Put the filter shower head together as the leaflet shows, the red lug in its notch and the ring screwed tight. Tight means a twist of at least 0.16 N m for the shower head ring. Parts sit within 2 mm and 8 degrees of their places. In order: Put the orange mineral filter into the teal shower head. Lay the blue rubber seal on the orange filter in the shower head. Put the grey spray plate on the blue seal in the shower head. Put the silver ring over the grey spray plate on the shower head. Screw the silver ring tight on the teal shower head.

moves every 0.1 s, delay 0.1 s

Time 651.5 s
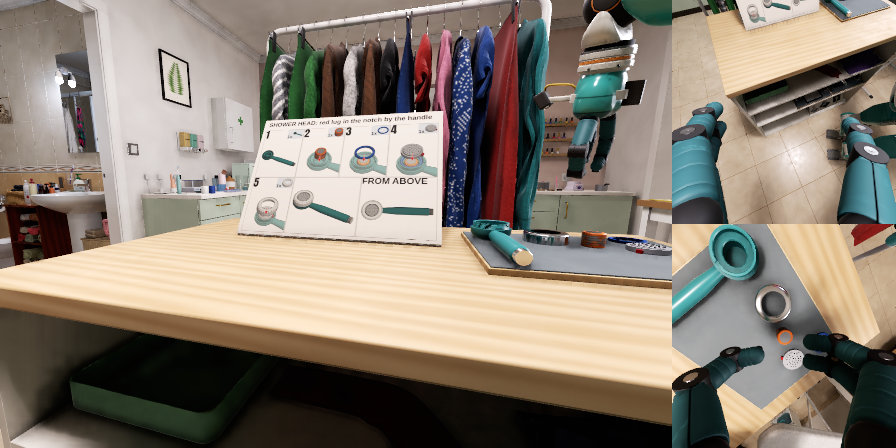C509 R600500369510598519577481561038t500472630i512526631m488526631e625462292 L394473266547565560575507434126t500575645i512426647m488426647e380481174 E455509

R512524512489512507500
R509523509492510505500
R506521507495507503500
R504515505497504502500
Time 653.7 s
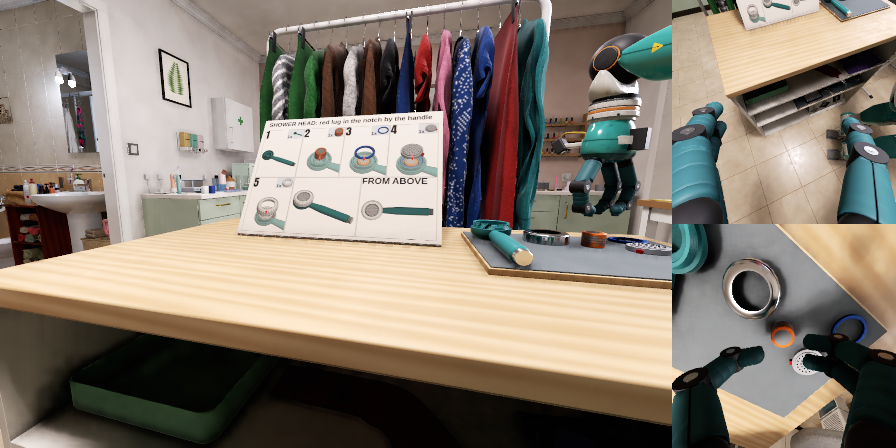C509 R608516368500600500592500540038t500472630i512526631m488526631e623465296 L394473266547565560575507434126t500575645i512426647m488426647e380481174 E455509

R500517500
R500515500
R500510500
R500505500
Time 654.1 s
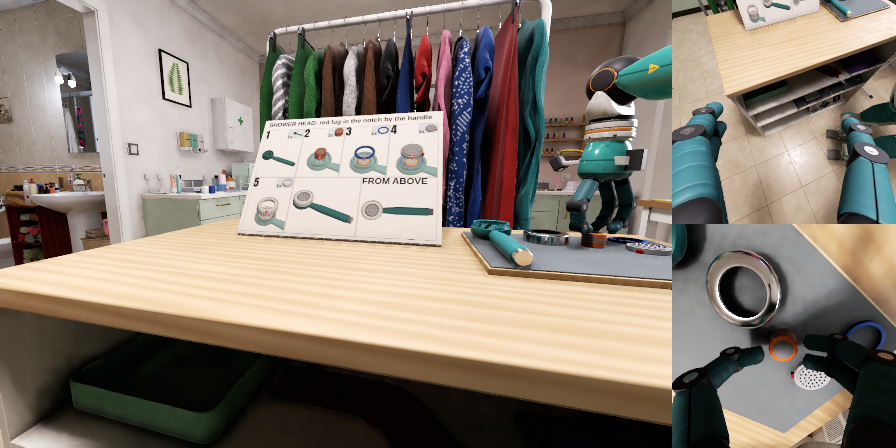C509 R607523368500600500592500540038t500472630i512526631m488526631e624467296 L394473266547565560575507434126t500575645i512426647m488426647e380481174 E455509

hold
hold
hold
Rt500505500i500495500m500495500
hold
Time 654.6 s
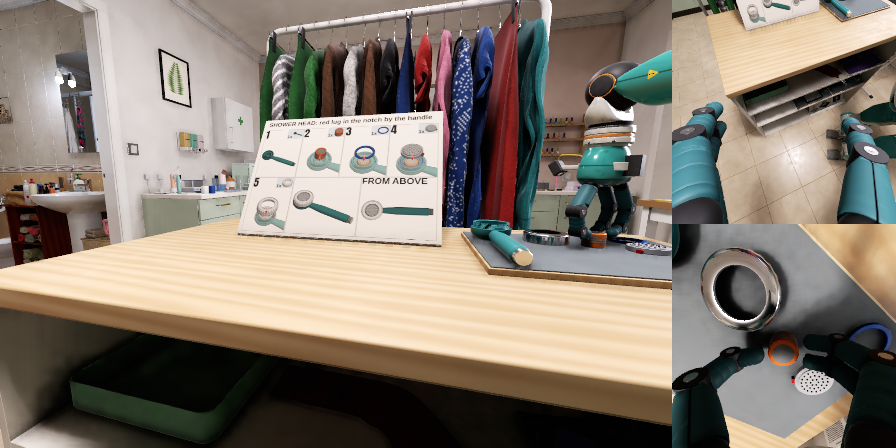C509 R607524368500600500592500540038t500472630i512526631m488526631e624467296 L394473266547565560575507434126t500575645i512426647m488426647e380481174 E455509

Ri500495500m500495500
Rt500503500i500495500m500495500
Ri500495500m500495500
Rt500503500i500495500m500495500
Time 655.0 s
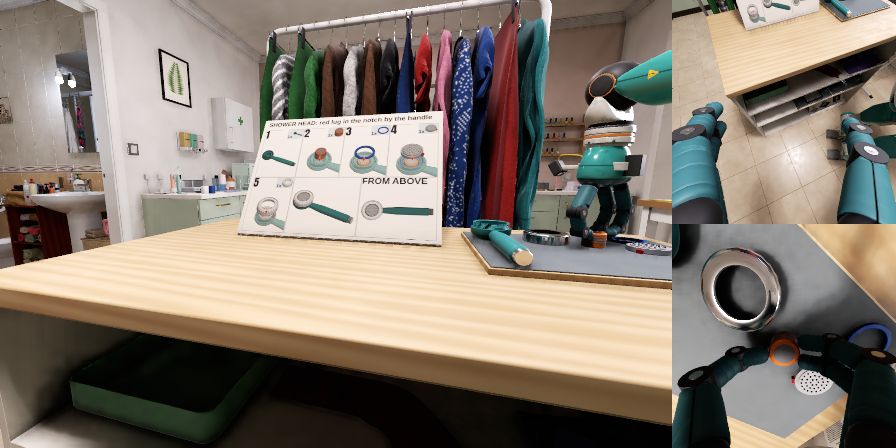C509 R607524368500600500592500540027t500477630i512520631m488520631e624467296 L394473266547565560575507434126t500575645i512426647m488426647e380481174 E455509

Rt500499500i500499500m500499500
Rt500501499i500499499m500499499
Rt500503497i500498498m500498498
Rt500505497i500497498m500497498
R500496500
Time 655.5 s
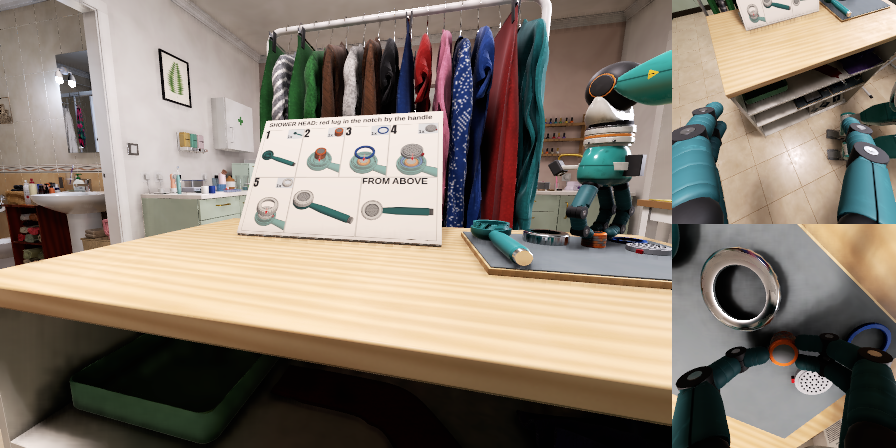C509 R607524368500600500592500540024t500477629i512519630m488519630e624467296 L394473266547565560575507434126t500575645i512426647m488426647e380481174 E455509

R500487500t500505499i500495499m500495499
R495480502
R487476506500501500500
R476480511t500505498
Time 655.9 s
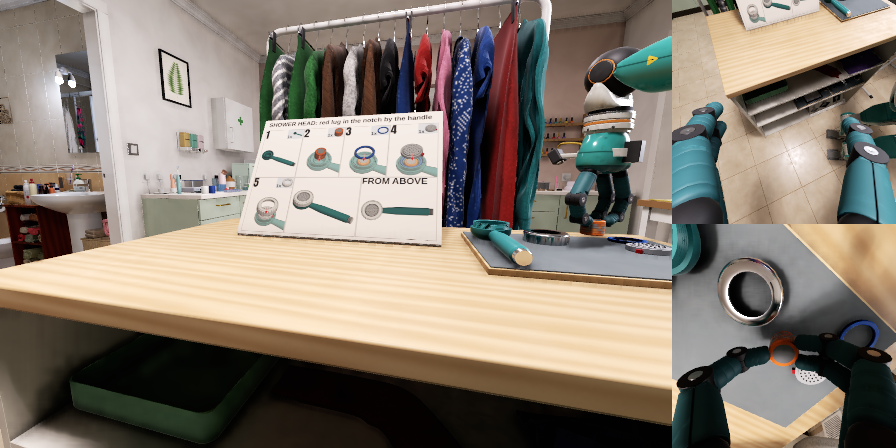C509 R605516369500600500592500539023t500478629i512518631m488518631e623465297 L394473266547565560575507434126t500575645i512426647m488426647e380481174 E455509

R464490517500502500500
R457497521500502500500
R457499521500502500500
R461499519500502500500
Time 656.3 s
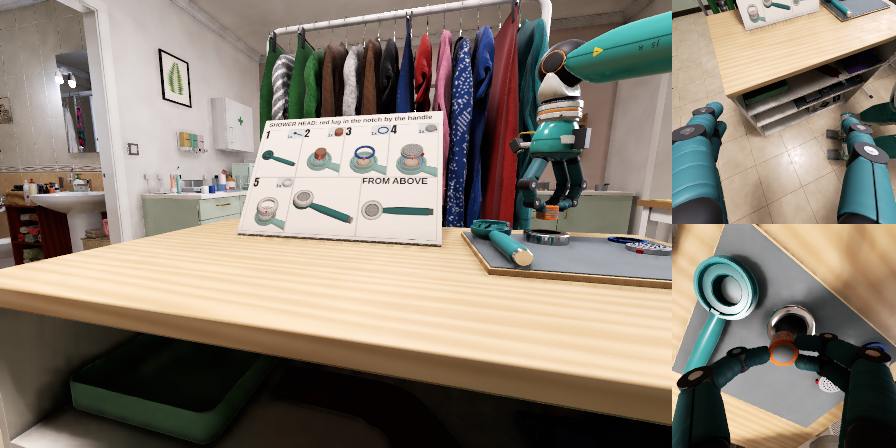C509 R590514376500600500593500537023t500478629i512518631m488518631e617462306 L394473266547565560575507434126t500575645i512426647m488426647e380481174 E455509

R468499515
R477500511500501501500
R486502507
R493502504
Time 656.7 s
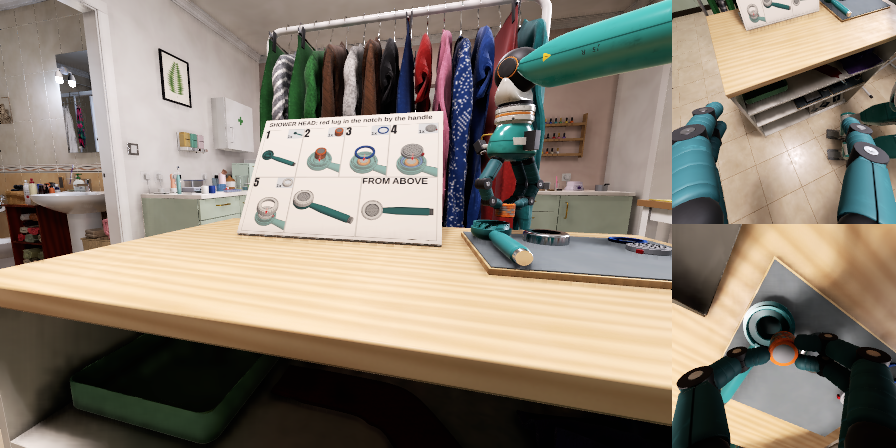C509 R577514383500600500594500535023t500478629i512518631m488518631e609458315 L394473266547565560575507434126t500575645i512426647m488426647e380481174 E455509

R497501502
hold
R499500500
hold
hold
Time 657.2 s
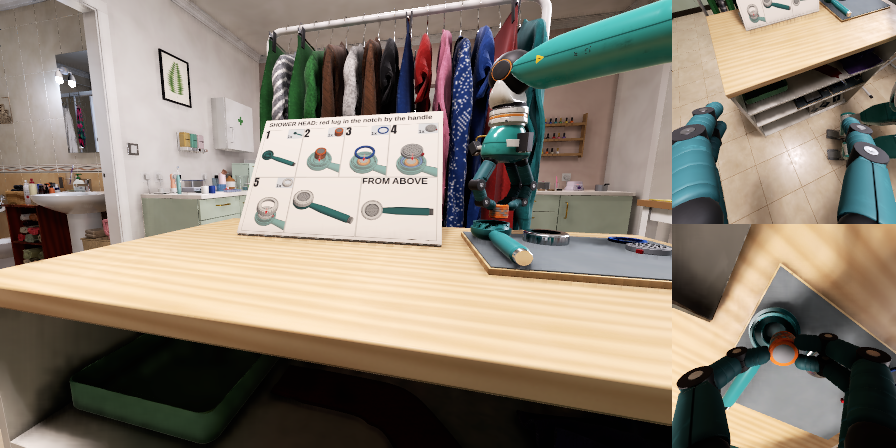C509 R576514383500600500594500535023t500478629i512518631m488518631e607458316 L394473266547565560575507434126t500575645i512426647m488426647e380481174 E455509

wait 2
R498503499
R496506498
R496506499
R497506499e499496500
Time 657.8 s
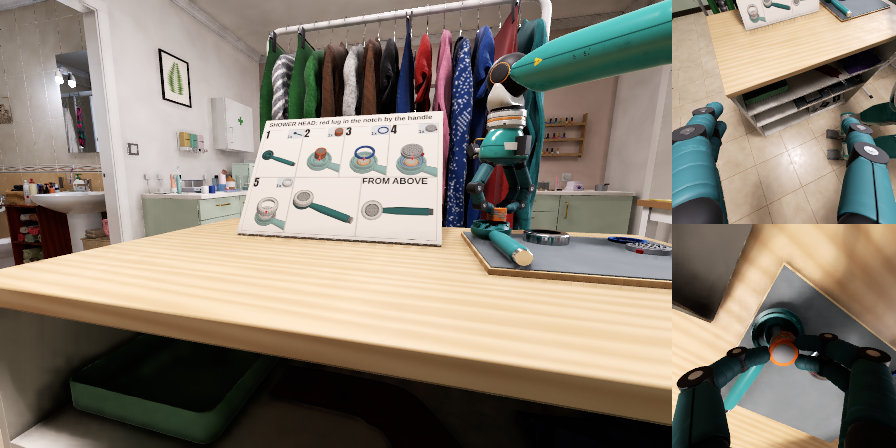C509 R574516383500600500593500535023t500478629i512518631m488518631e607458317 L394473266547565560575507434126t500575645i512426647m488426647e380481174 E455509

R498506500500501500500
R499506500
R500506500
R500505500
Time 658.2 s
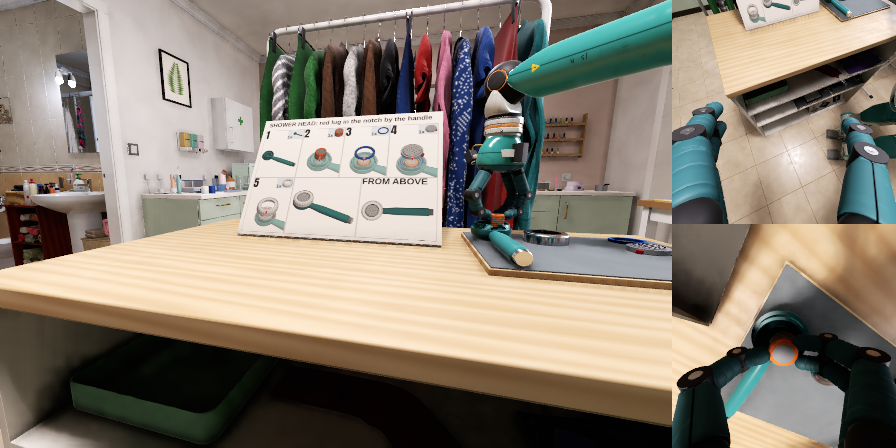C509 R574519383500600500594500535023t500478629i512518631m488518631e607457317 L394473266547565560575507434126t500575645i512426647m488426647e380481174 E455509

hold
hold
R501503500
hold
Rt500503499i500496498m500496498
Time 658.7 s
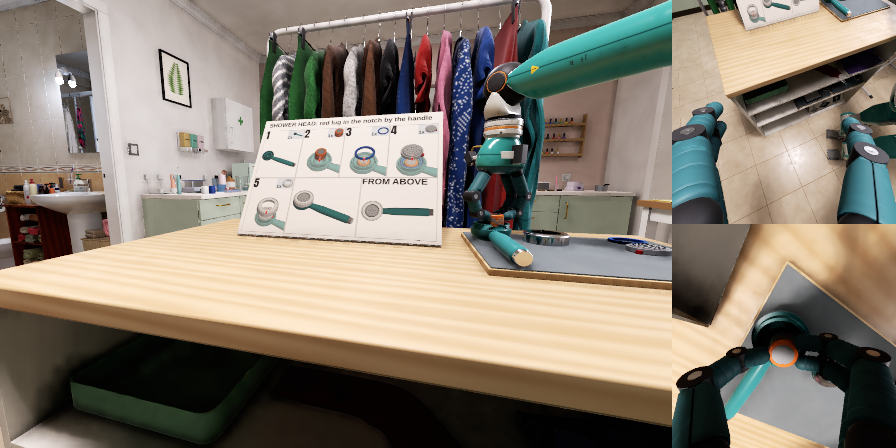C508 R574519383500600500594500535023t500478629i512518631m488518631e607457317 L394473266547565560575507434126t500575645i512426647m488426647e380481174 E455509

Rt500501500i500499500m500499500
Rt500499500i500501500m500501500
Rt500498500i500503500m500503500
Rt500497500i500504500m500504500
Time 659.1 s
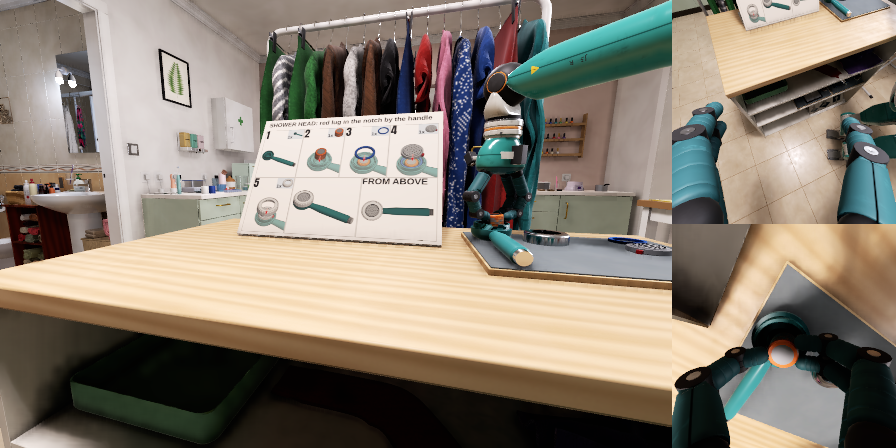C509 R574520383500600500594500535026t500476629i512519630m488519631e607457317 L394473266547565560575506434126t500575645i512426647m488426647e380481174 E455509

hold
hold
Ri500502500
R500500500t500501500m500502500
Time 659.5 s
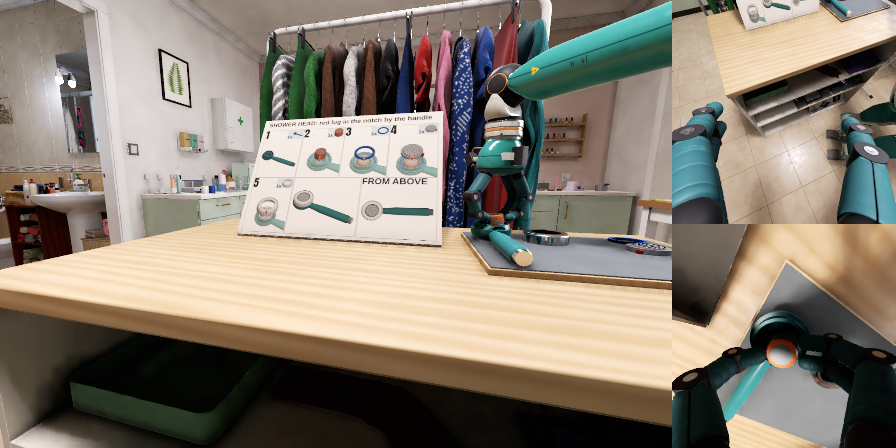C509 R574520383500600500594500535031t500474629i512522630m488522631e607457317 L394473266547565560575507434126t500575645i512426647m488426647e380481174 E455509

hold
Rm500501500
hold
hold
R500499500t500506500i500495500m500495500
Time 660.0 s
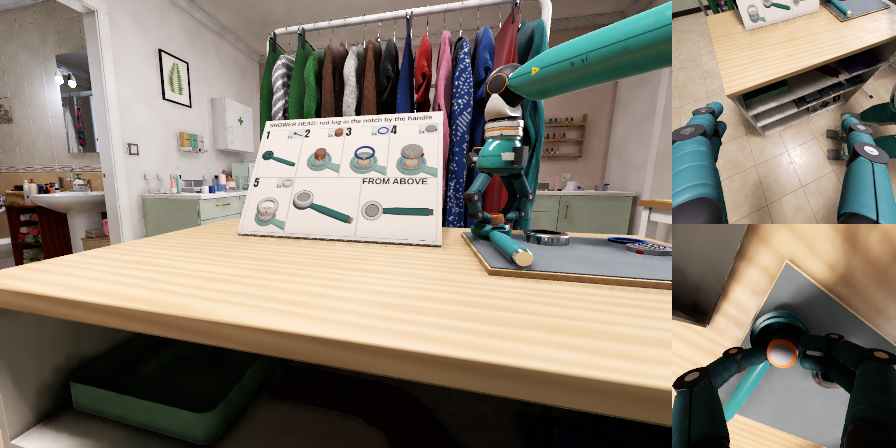C509 R574520383500600500594500535032t500474629i512523631m488524631e607457317 L394473266547565560575507434126t500575645i512426647m488426647e380481174 E455509

R500497500
Rt500502500i500495500m500495500
Rt500498500i500500499m500495500
Rt500500499i500499499m500499499
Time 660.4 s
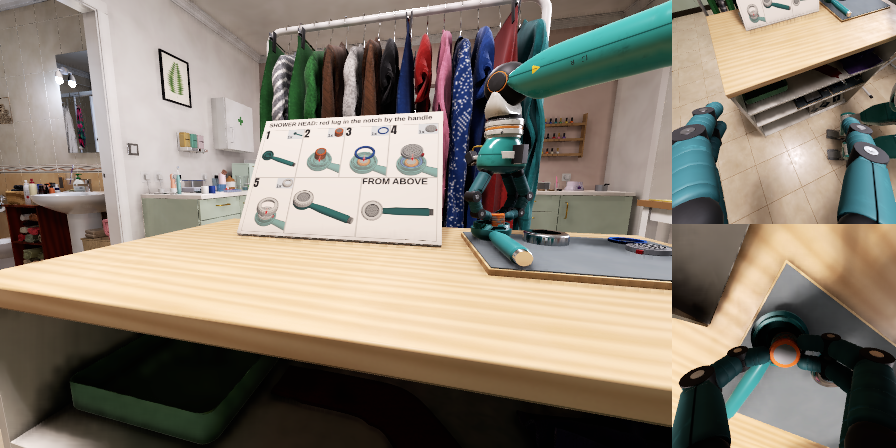C509 R574519383500600500594500535025t500478629i512520631m488520631e607457317 L394473266547565560575507434126t500575645i512426647m488426647e380481174 E455509

Rt500503499i500498499m500499499
R500499500t500505498i500496499m500499499
R499497500t500504499i500497499m500499499
R497497501t500504499i500496499m500497499
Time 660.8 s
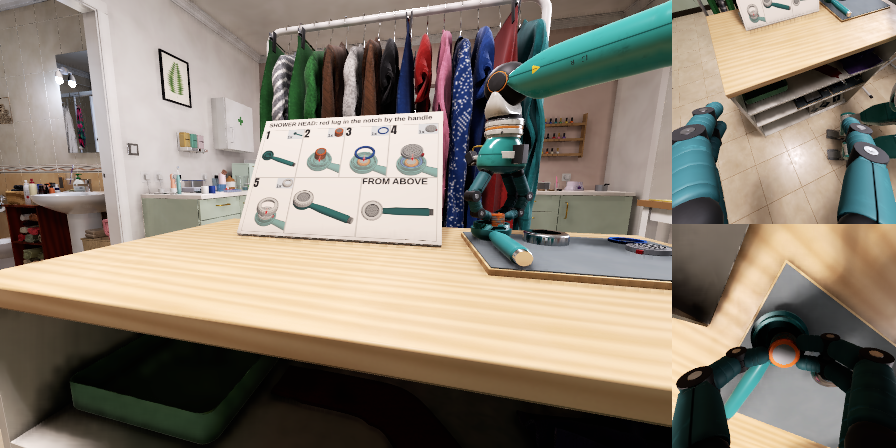C509 R574519383500600500594500535024t500478629i512520630m488519631e607457317 L394473266547565560575507434126t500575645i512426647m488426647e380481174 E455509

R496499501
R497500501
hold
hold
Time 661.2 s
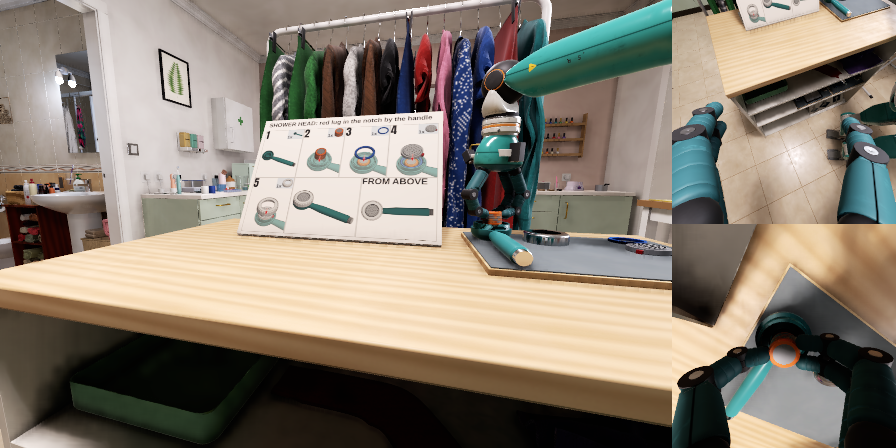C509 R573518383500600500594500535024t500478629i512519631m488519631e606457317 L394473266547565560575507434126t500575645i512426647m488426647e380481174 E455509

hold
R500503500t500504498i500496498
R499505500
R499505500t500505498i500495498m500496498
R500505500
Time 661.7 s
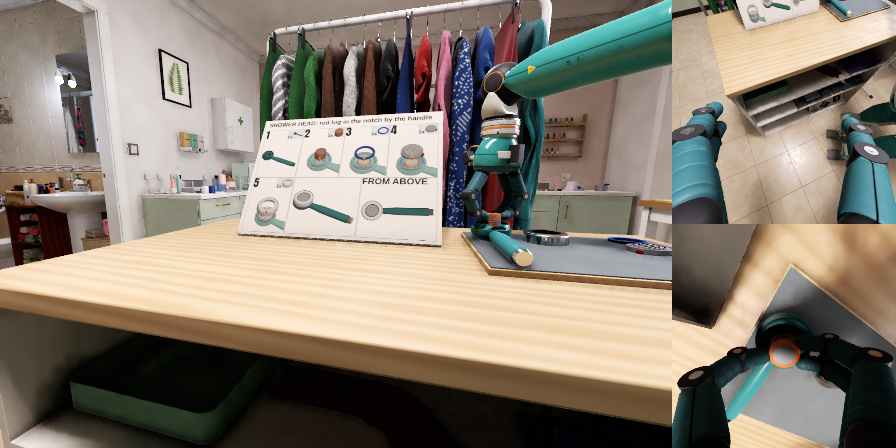C509 R572519383500600500594500535023t500478629i512519630m488519631e606457317 L394473266547565560575507434126t500575645i512426647m488426647e380481174 E455509

hold
hold
Rt500504499i500496499m500497499
Rt500501500i500499500m500499500
Rt500499500i500501500m500501500
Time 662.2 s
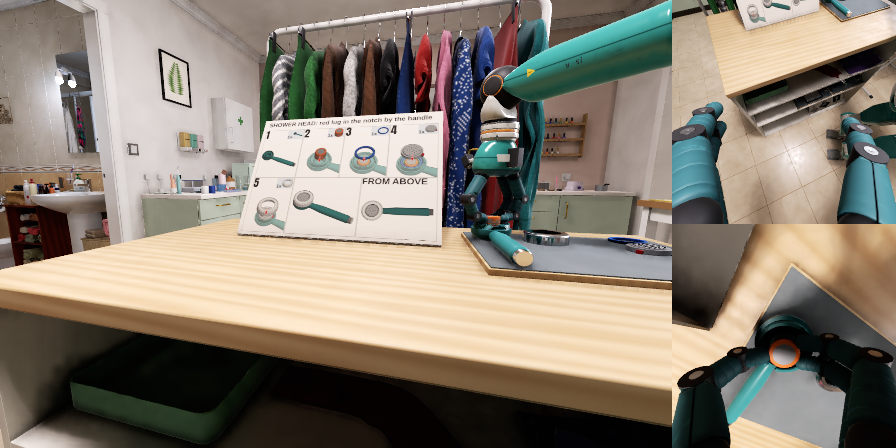C509 R572521383500600500594500535023t500478629i512519630m488519630e606457317 L394473266547565560575507434126t500575645i512426647m488426647e380481174 E455509

Rt500498500i500502500m500502500
Rt500497500i500503500m500504500
Ri500503500
Rt500498500
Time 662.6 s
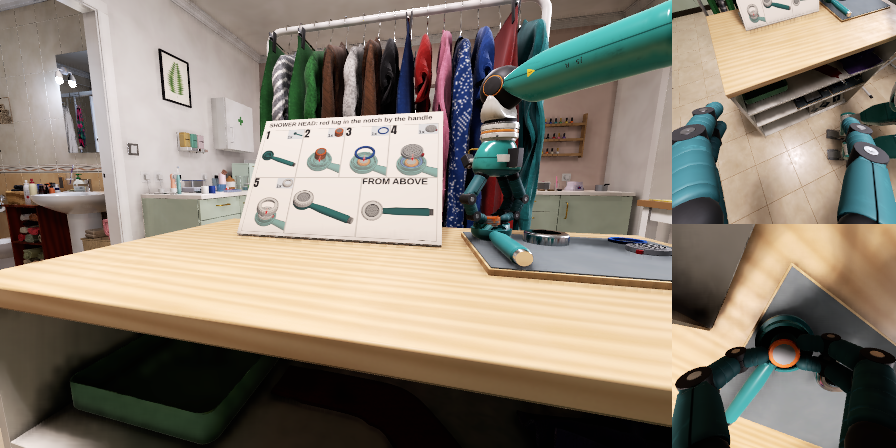C509 R572521383500600500594500535026t500476629i512521630m488520630e606457317 L394473266547565560575507434126t500575645i512426647m488426647e380481174 E455509

Rt500498500i500502500
Ri500502500m500502500
hold
Rt500499500
Rm500502501
hold
R500500500t500495501i500506501m500507501
R502494500t500490504i500514504m500515504
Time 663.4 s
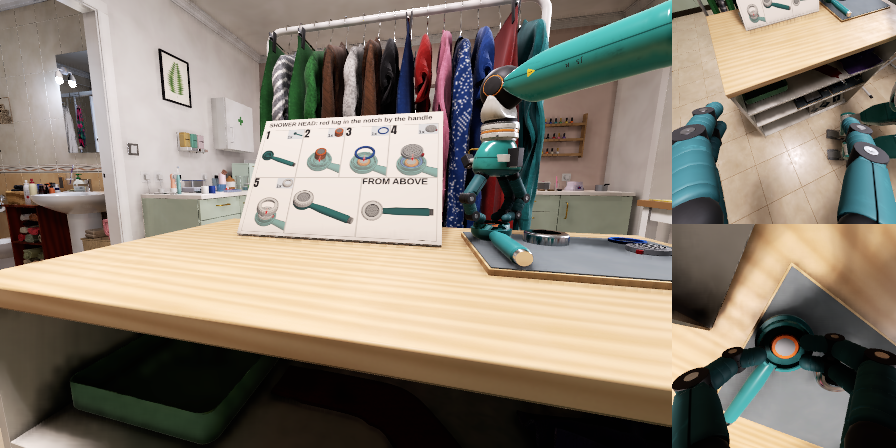C509 R572521383500600500594500535033t500473629i512524630m488524630e606457317 L394473266547565560575507434126t500575645i512426647m488426647e380481174 E455509

R506488499500501500500i500512504m500516504
R516489498500505500500t500495502i500507502m500508502
R527493497500509500500i500501500m500501500
R537497496500511500500m500497500
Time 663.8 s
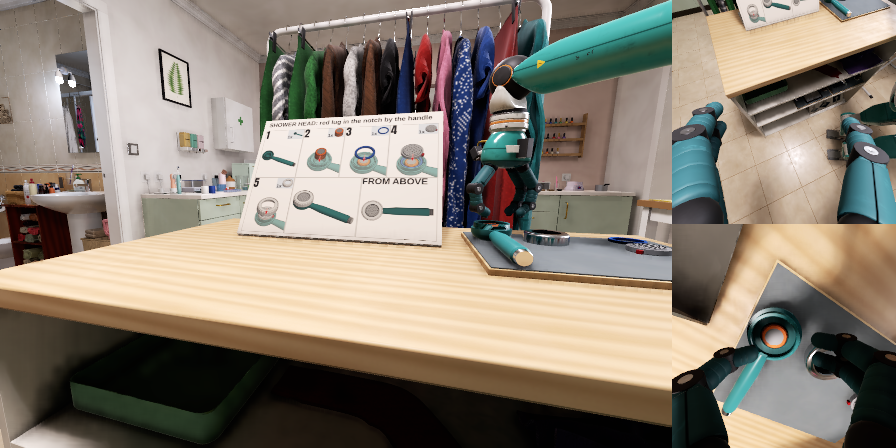C509 R579516382500600500596500528054t500465632i512535634m488537634e610458315 L394473266547565560575507434126t500575645i512426647m488426647e380481174 E455509

R544500495500513500500m500497500
R547501495500514500500
R548500495500514500500e512502485
R548500494500514500500
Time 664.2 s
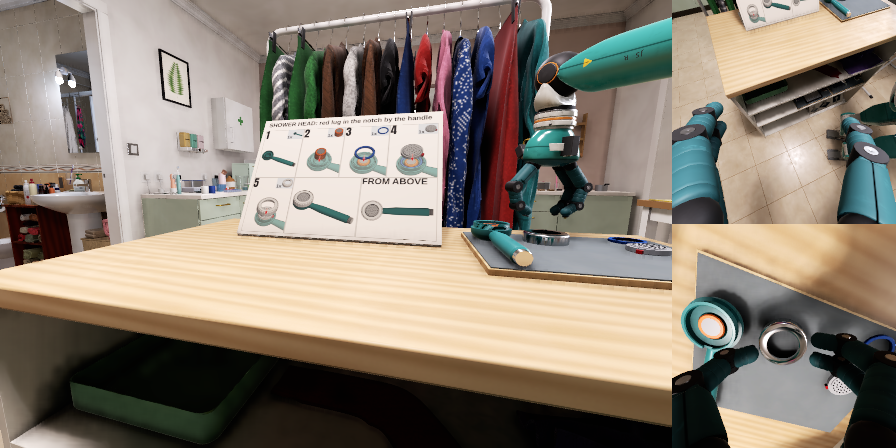C509 R597516380499600500599501510052t500465632i512535633m488534634e615461309 L394473266547565560575507434126t500575645i512426647m488426647e380481174 E455509

R548500494500514499500
R545500495500514499500
R540501496500513500500
R534501496500510500500
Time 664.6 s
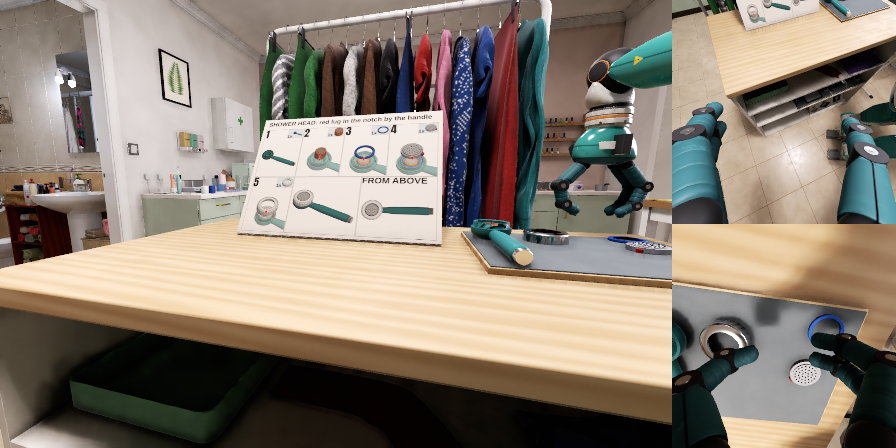C509 R617516378500600500599500488052t500465632i512535633m488534634e618462304 L394472266547565560575507434126t500575645i512426647m488426647e380481174 E455509

R527500497500508499500
R519501498500506499500
R512502499500503500500
R506501500500502500500
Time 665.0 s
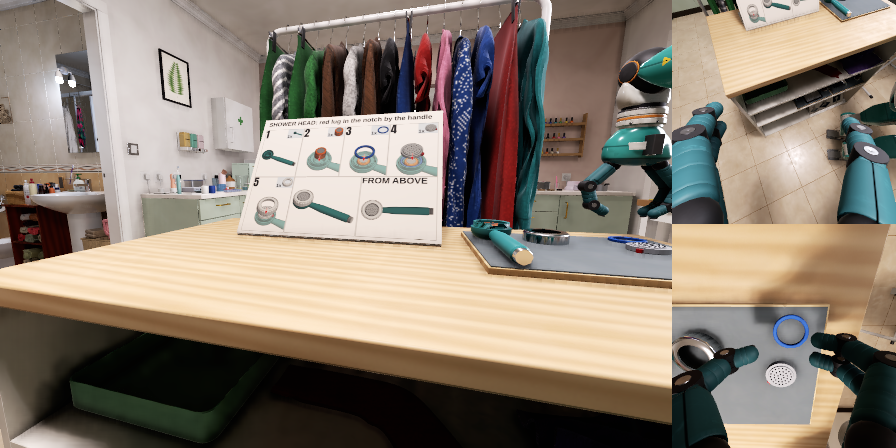C509 R629516376500600500597500477052t500465632i512535633m488534634e619462303 L394472266547565560575507434126t500575645i512426647m488426647e380481174 E455509

hold
hold
hold
hold
R500506499
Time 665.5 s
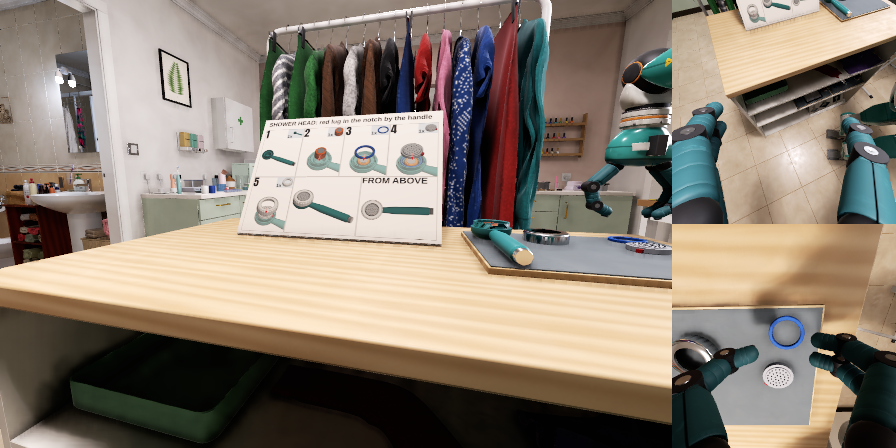C509 R629516376500600500597500476052t500465632i512535633m488534634e619462303 L394472266547565560575507434126t500575645i512426647m488426647e380481174 E455509

R501512499
R502516499
R502517499
R501517499
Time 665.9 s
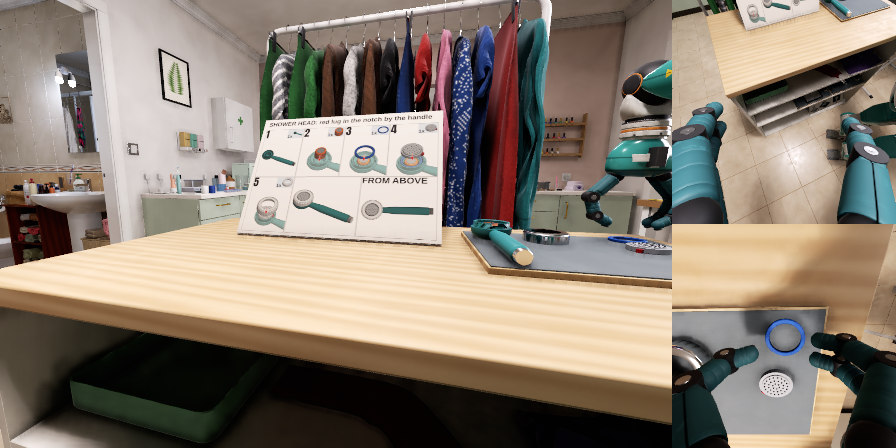C509 R629522376500600500597500476052t500465632i512535633m488534634e620464302 L394472266547565560575507434126t500575645i512426647m488426647e380481174 E455509

R501515499
R501511500
R500507500
R500504500
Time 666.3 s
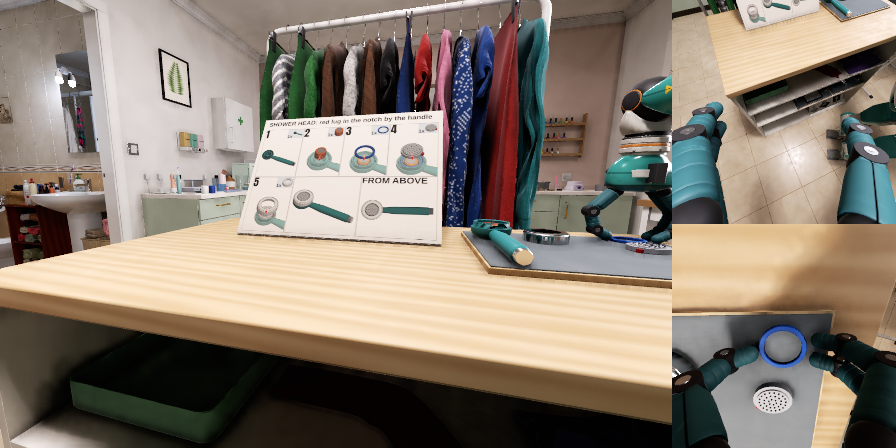C509 R630527375500600500597500476051t500465632i512534633m488534633e620466302 L394472266547565560575507434126t500575645i512426647m488426647e380481174 E455509

R500504500
Rm500500501
Rt500499501i500499501
Rt500503498i500495498m500496498
Rt500505498i500494498m500495498
hold
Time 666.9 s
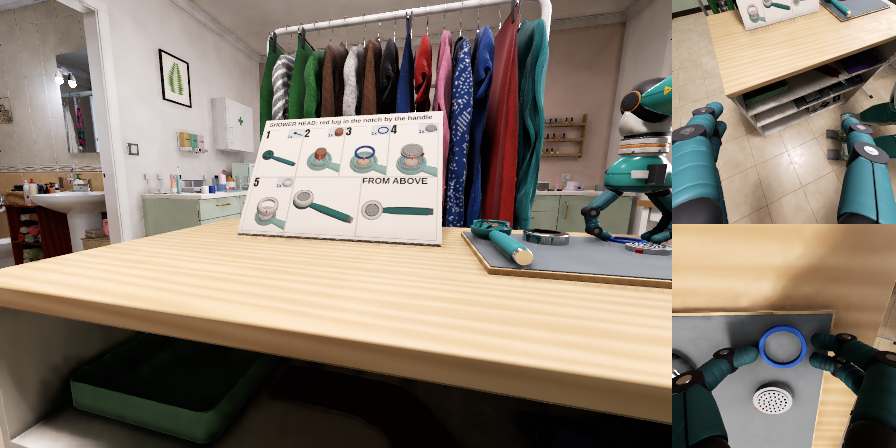C508 R630527376500600500597500476050t500466631i512533632m488533632e620466302 L394473266547565560575507434126t500575645i512426647m488426647e380481174 E455509

Ri500496499m500496499
Rt500497501i500495500m500495500
Ri500499500m500495500
Rm500495500
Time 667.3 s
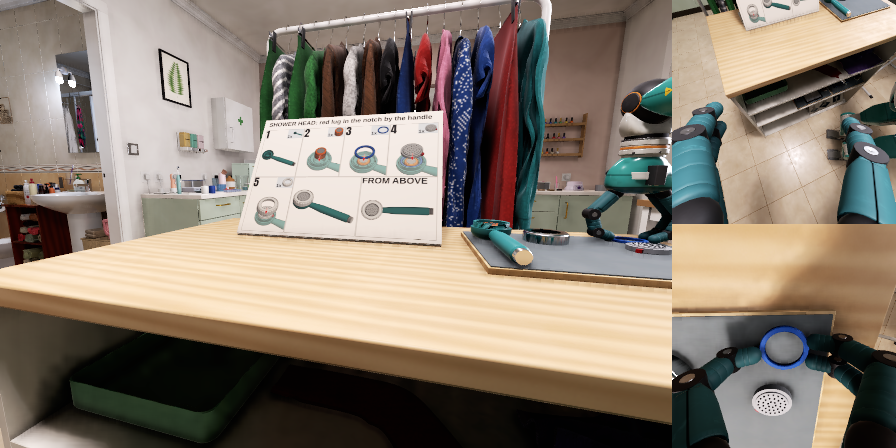C509 R630528375500600500597500476044t500467630i512529631m488527631e620466302 L394472266547565560575507434126t500575645i512426647m488426647e380481174 E455509

Rt500500501i500499500m500501500
Rt500503499i500498499m500500499
Ri500497499m500499499
R499500500
R500494500t500504499i500496500m500496500
R499486500
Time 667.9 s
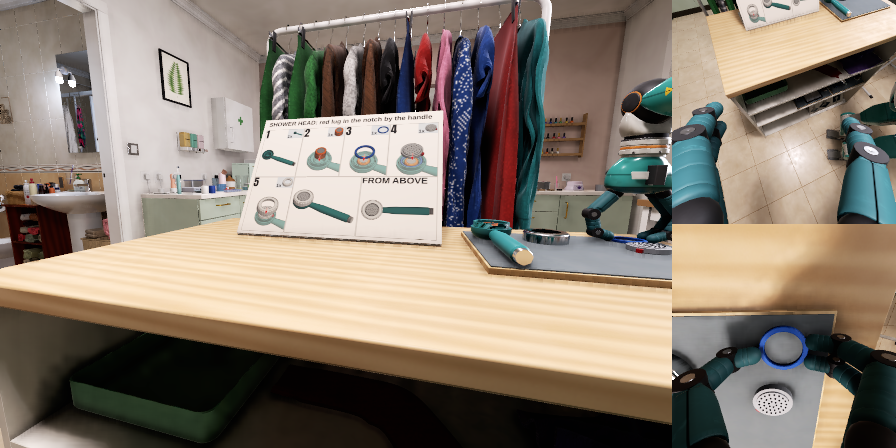C509 R630527375500600500597500476041t500469629i512528630m488527630e620466302 L394472266547565560575507434126t500575645i512426647m488426647e380481174 E455509

R494478500500498500500
R486475501500496500500i500496499m500496499
R471482503499493500500i500497499
R457491504499489500500t500503499m500497499
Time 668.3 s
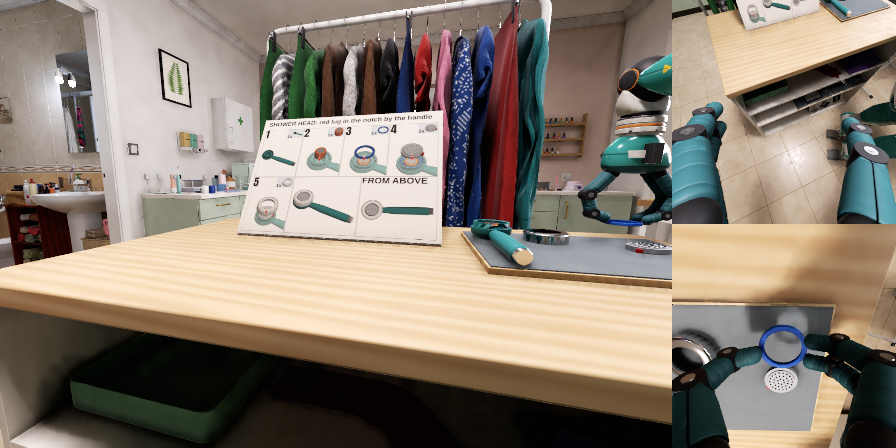C509 R625518376500600501598500480041t500469630i512528631m488527631e620463302 L394472266547565560575507434126t500575645i512426647m488426647e380481174 E455509

R450497505500487500500
R449499505500487500500
R448500505500487500500
R448500504500487500500
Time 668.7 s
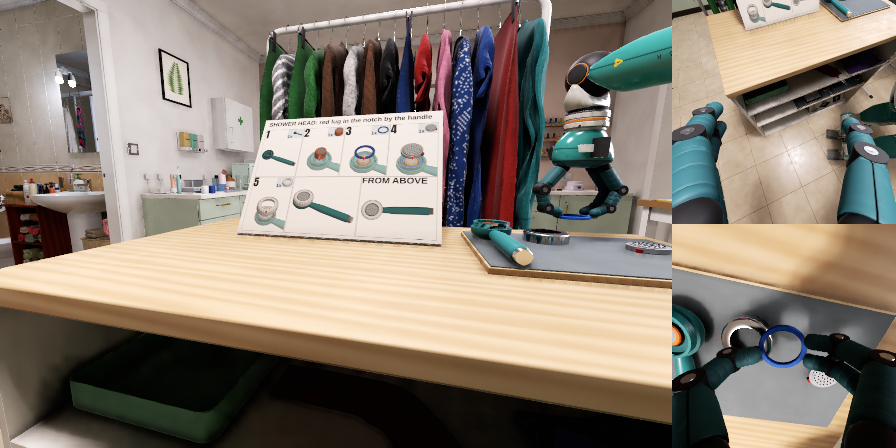C509 R600517379500600500600500502041t500469630i512527631m488527631e617461306 L394472266547565560575507434126t500575645i512426647m488426647e380481174 E455509

R451500504500487500500
R455500504500488501500
R461499504500490501500
R469500503500493500500
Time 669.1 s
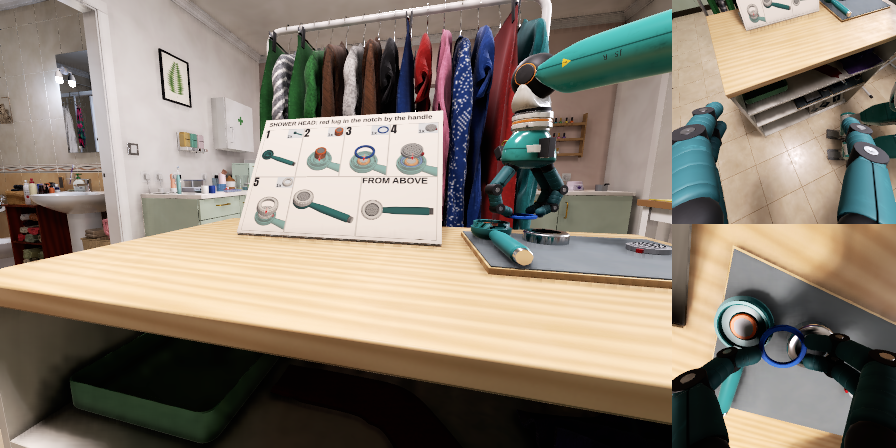C509 R582517380500600500598500519041t500469630i512527631m488527631e612460311 L394472266547565560575507434126t500575645i512426647m488426647e380481174 E455509

R479501502500495500500
R488502501500497501500
R494502500
R498501500
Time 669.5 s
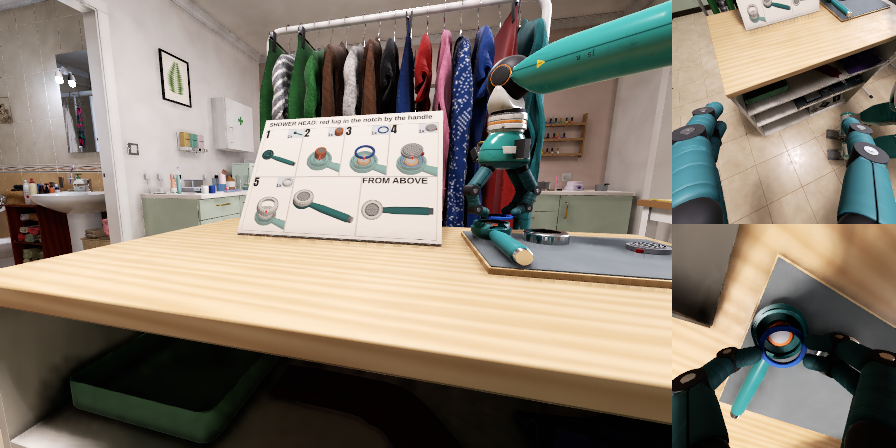C509 R574517381500600500597500525041t500469630i512527631m488527631e609458315 L394472266547565560575507434126t500575645i512426647m488426647e380481174 E455509

R500500500500499500500
hold
hold
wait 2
R499502503
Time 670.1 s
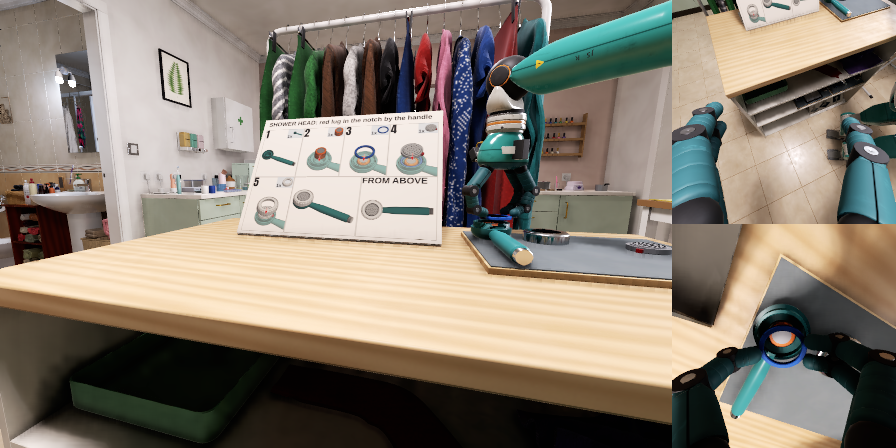C509 R574518381500600500597500526041t500469630i512527631m488527631e608458316 L394472266547565560575507434126t500575645i512426647m488426647e380481174 E455509

R498504506
R498505505
R499504503
R499504501
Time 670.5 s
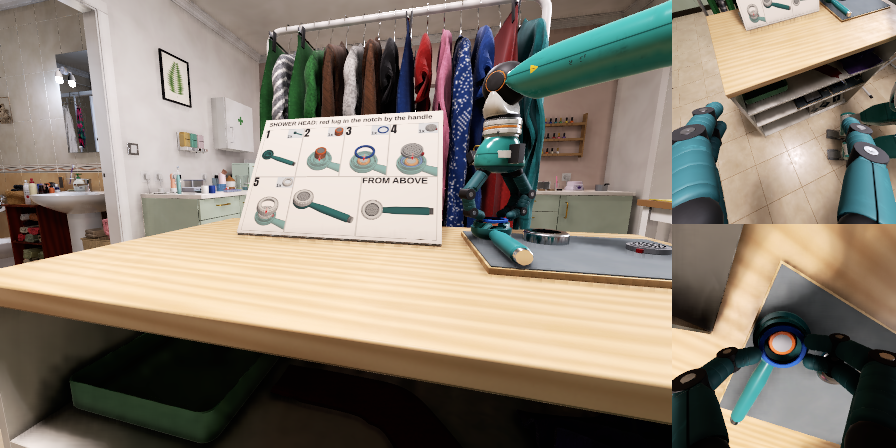C509 R573519383500600500597500526041t500469630i512527631m488527631e607457317 L394472266547565560575506434126t500575645i512426647m488426647e380481174 E455509

R500504500
hold
Rm500497499
Rm500496499
hold
Rt500503499i500498500m500497499
Rt500501500i500499500m500499500
Rt500499500i500501500m500501500
Rt500498500i500502500m500502500
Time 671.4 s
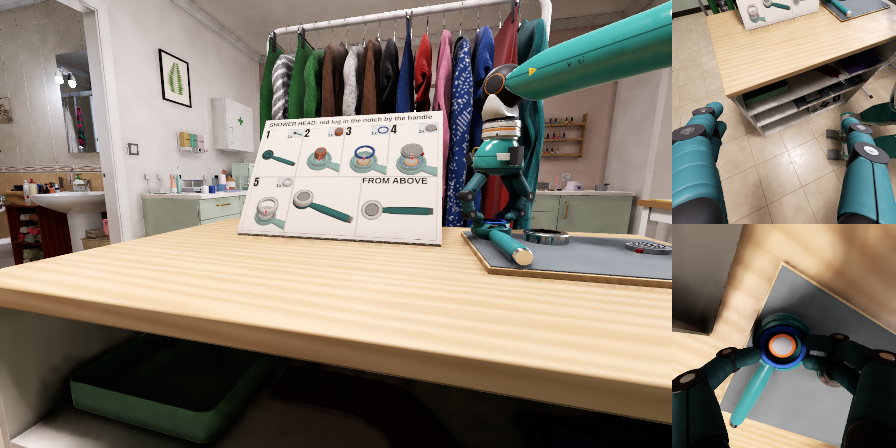C509 R573520383500600500596500526041t500468630i512527630m488526630e607457317 L394472266547565560575507434126t500575645i512426647m488426647e380481174 E455509

Rt500497500i500503500m500503500
hold
hold
hold
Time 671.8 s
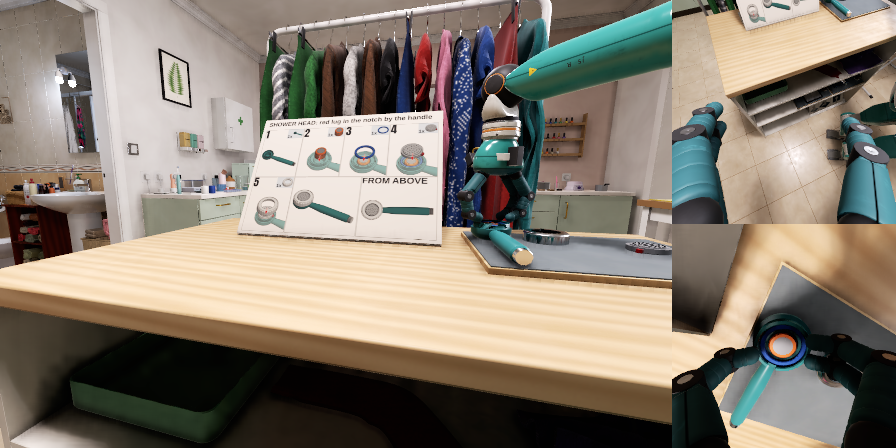C509 R573520383500600500596500526045t500466629i512529630m488528630e607457317 L394472266547565560575507434126t500575645i512426647m488426647e380481174 E455509

R500498499t500498501i500502501m500502501
R500494499
R500494500t500501500i500501500m500502500
Rt500502500m500501500
Rt500503500
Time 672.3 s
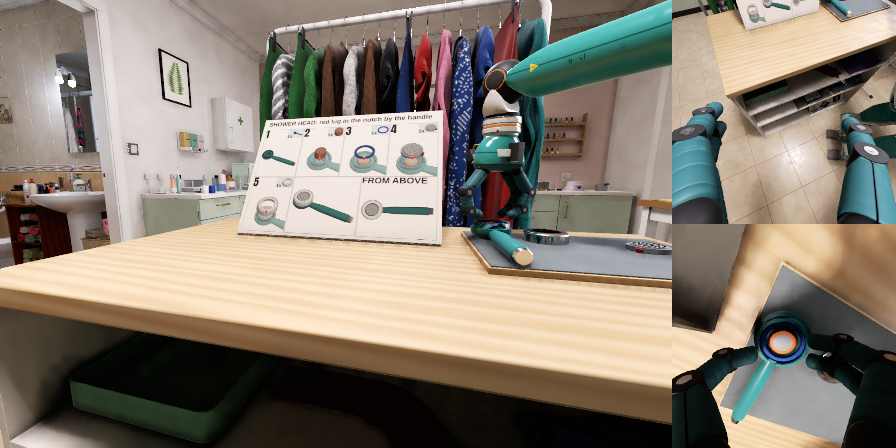C509 R573518383500600500597500526048t500465630i512531631m488530631e607457317 L394472266547565560575507434126t500575645i512426647m488426647e380481174 E455509

Rt500502500
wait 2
Rt500507499i500492500m500492500
Rt500511499i500488500m500488500
Rt500511499i500488500m500488500
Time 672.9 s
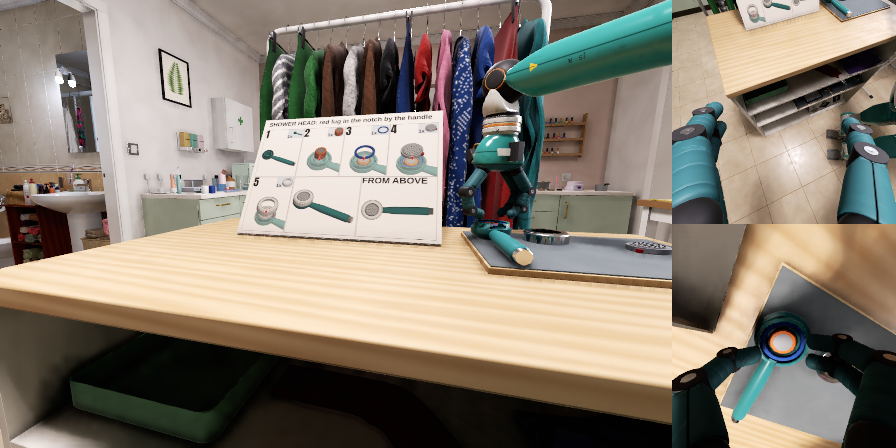C509 R573518383500600500597500526040t500471630i512528631m488528631e607457317 L394472266547565560575507434126t500575645i512426647m488426647e380481174 E455509

Rt500510500i500495500m500495500
Ri500495500m500495500
Rt500496500i500499500m500499500
Rt500497499i500496499m500496499
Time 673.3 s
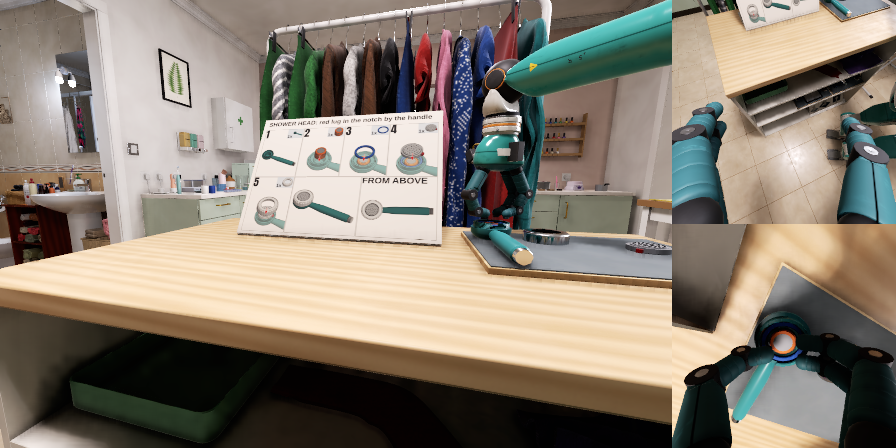C509 R573518383500600500597500526020t500482630i512519631m488518631e607457317 L394472266547565560575507434126t500575645i512426647m488426647e380481174 E455509

Rt500502500i500498500m500498500
Rt500502499m500498499
Rt500503500m500499500
Ri500499500m500499500
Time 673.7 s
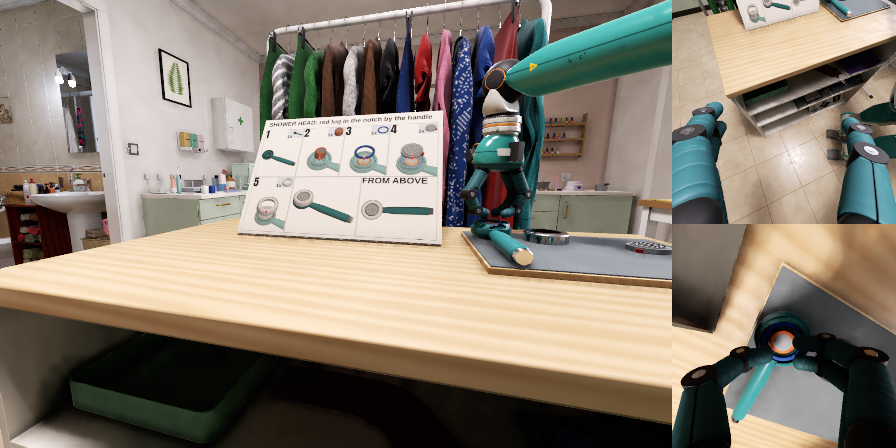C509 R573518383500600500597500526017t500481629i512516630m488516630e607457317 L394472266547565560575507434126t500575645i512426647m488426647e380481174 E455509

Rt500503499i500497499m500497499
R500501500t500501500i500499500m500499500
R500503500t500501500i500501500m500501500
R500504500m500502501
R500505500
R500504500
